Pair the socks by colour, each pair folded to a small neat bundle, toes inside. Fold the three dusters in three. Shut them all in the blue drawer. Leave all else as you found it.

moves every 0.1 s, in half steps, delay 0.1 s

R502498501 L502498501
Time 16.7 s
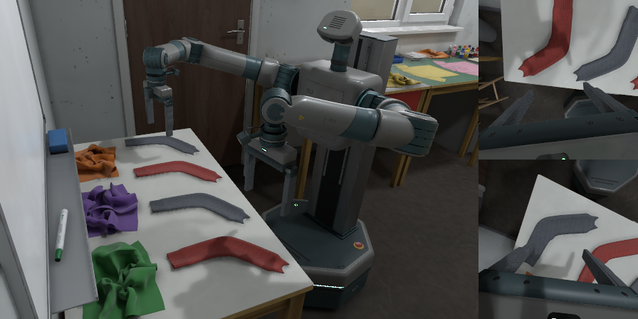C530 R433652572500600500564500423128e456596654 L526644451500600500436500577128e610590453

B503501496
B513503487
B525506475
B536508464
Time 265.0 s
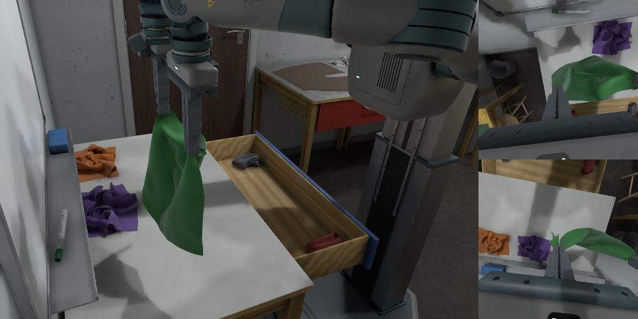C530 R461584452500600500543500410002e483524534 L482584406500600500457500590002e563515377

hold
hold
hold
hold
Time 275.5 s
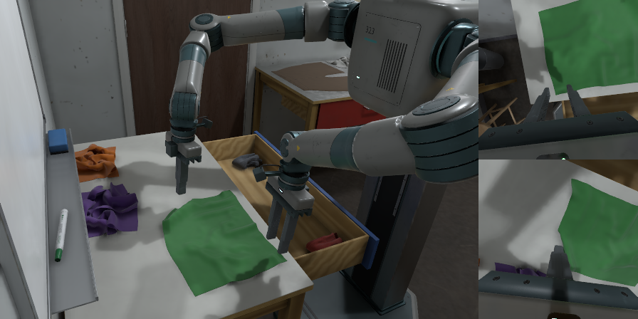C530 R465659479494600496558500419000e480559560 L532658425491599495457500590044e574551363

hold
hold
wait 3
R499504497501494498500
R495512491502486496500
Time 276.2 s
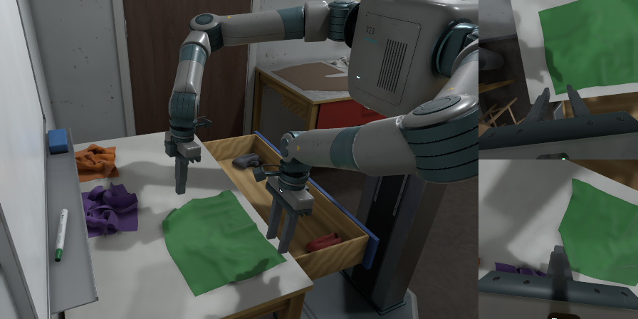C530 R465659479494600496558500419000e480559560 L531658425491599495457500590044e574551362

R488520484504476495500
R485526480504468495500
R481530478506464496500
R482532481504464495500
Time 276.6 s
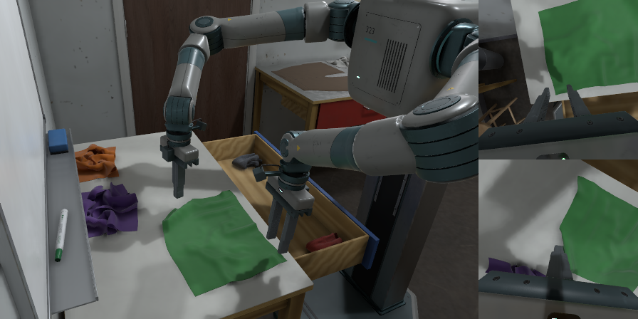C530 R463663476497600497568500427000e480561554 L531658425491599495457500590044e574551362

R485530485504470495500
R488526488503478497500
R492522492503486499500e506516468
R497520497e504512476
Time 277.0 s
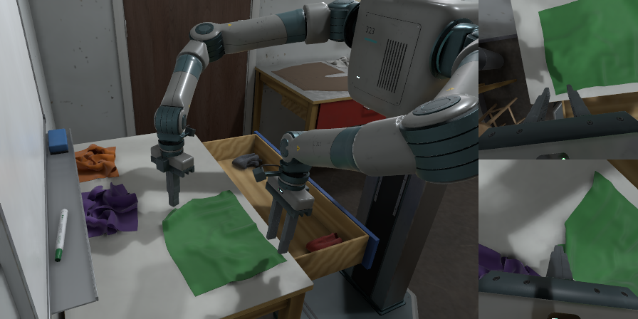C530 R460668474500600500579500439000e481565548 L531658425491599495457500590044e574551362

R501518498
R502516501
R502512501
R501510503
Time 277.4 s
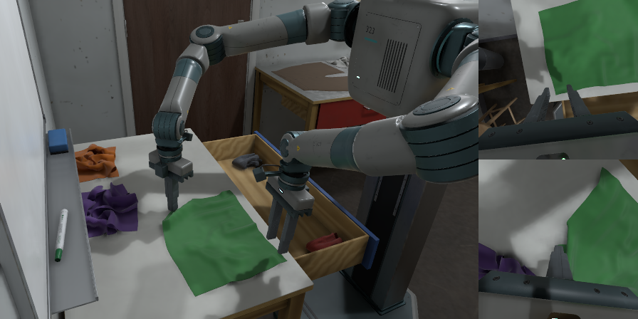C530 R460671473500600500580500440000e481566547 L532658425491599495457500590044e574551363

R497504501499502502500
R495502502499504502500
R488502503500506500500
R481502504500510500500
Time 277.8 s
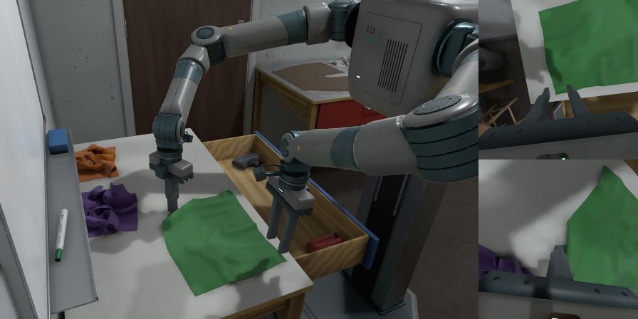C530 R459671473500600500580500439000e482566547 L532658425490599495457500590044e574551363

R474502504500512500500
R471502502500516500500
R471502502500516500500
R471502502500516500500
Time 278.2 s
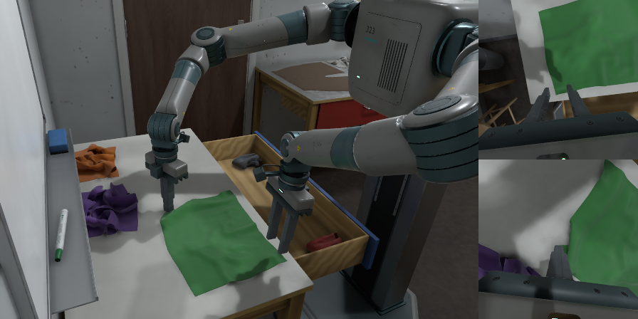C530 R455671473500600500575500434000e482567546 L532658425491599495457500590044e574551363

R473502501499516502500
R474502499501518503500
R474502499502518501500
R474502499500520500500
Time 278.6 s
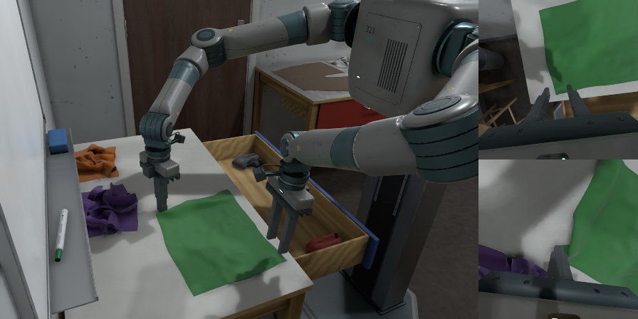C530 R451671473500600500569500428000e482567544 L532658425491599495457500590044e574551363

R477502498500520500500
R478502499499518502500
R481502498499516502500
R485502500500512500500
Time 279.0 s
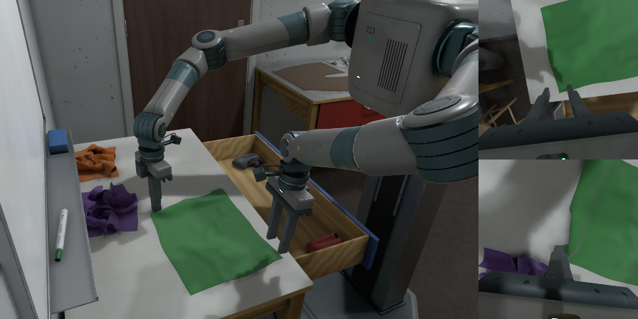C530 R447671473500600500561500421000e483568542 L532658425491599495457500590044e574551363

R489502500500508500500
hold
R499502502
hold
